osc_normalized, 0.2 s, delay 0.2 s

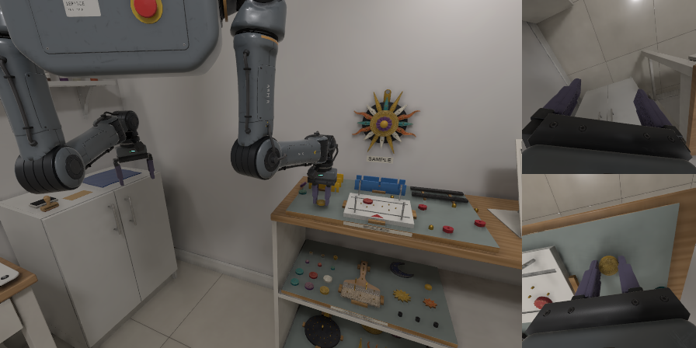R 270 -469 45, 0 0 -100, 51 86 0, 33. L 359 201 148, 0 0 -100, -50 87 0, 94. Base. Camera -558 -183 456, 94 -8 -33, -9 -99 -4

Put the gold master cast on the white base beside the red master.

[-0.115, -0.279, 0.030, 0.000, 0.000, 0.000, 0.99, 0.000, 0.000, 0.000, 0.000, 0.000, 0.000, -1.00, 0.000, 0.000, 0.000]
